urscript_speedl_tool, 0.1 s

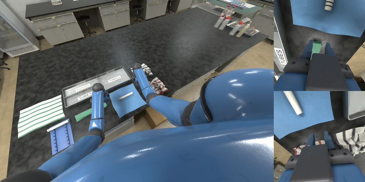R 1 770 557, 0 100 0, -35 0 94, 34. L -277 770 354, 0 100 0, 50 0 -86, 44. Base. Head -21 59. Camera 1625, 0 86 51, 100 0 0

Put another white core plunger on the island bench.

speedl(in_tool([0.000, 0.000, 0.000, 0.00, 0.00, 0.00]), a=5) # right
rq_move(163) # right
speedl(in_tool([-0.241, -0.009, -0.006, 0.00, 0.05, -0.08]), a=5) # left
rq_move(137) # left
set_base([0.000, 0.000, 0.00])
set_head([0.00, 0.00])
